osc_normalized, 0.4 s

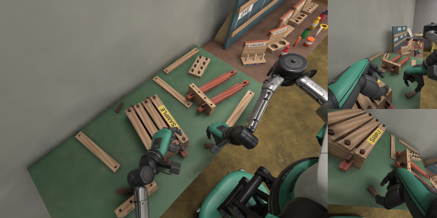R 384 3 72, -8 7 -99, 95 -30 -9, 16, tips 15 25 124, 15 69 125, 6 44 74, -10 40 66, -21 39 59. L 455 139 206, -19 -61 -77, -73 61 -30, 12, tips 15 -28 124, 15 -66 125, 6 -44 74, -10 -40 66, -21 -39 59. Base. Camera 291 325 828, 41 -32 -85, -68 -73 -6

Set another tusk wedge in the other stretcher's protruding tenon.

[-0.064, -0.016, -0.082, -0.094, -0.065, -0.399, 0.66, 0.000, 0.000, 0.000, 0.000, 0.000, 0.000, 0.000, 0.000, 0.000, 0.000, 0.000, 0.000, 0.000, 0.000, 0.000, 0.000, 0.000, 0.000, 0.000, 0.000, 0.000, 0.75, 0.000, 0.000, 0.000, 0.000, 0.000, 0.000, 0.000, 0.000, 0.000, 0.000, 0.000, 0.000, 0.000, 0.000, 0.000, 0.000, 0.000, 0.000]
